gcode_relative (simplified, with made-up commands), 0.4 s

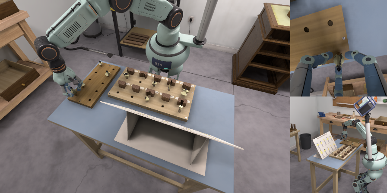R 534 -338 41, 0 0 -100, 72 -69 0, 34, tips 0 -25 147, 22 13 146, -22 13 147. Base. Camera 845 191 612, -57 -23 -79, -36 93 -1

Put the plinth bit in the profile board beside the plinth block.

G91 G1 X0.0 Y-0.1 Z-1.7 A0.0 B0.0 C0.0 S19.9
M100 (thumb) 0.0 5.2 0.0
M100 (index) -2.7 -1.1 0.0
M100 (middle) 4.6 -2.7 0.1
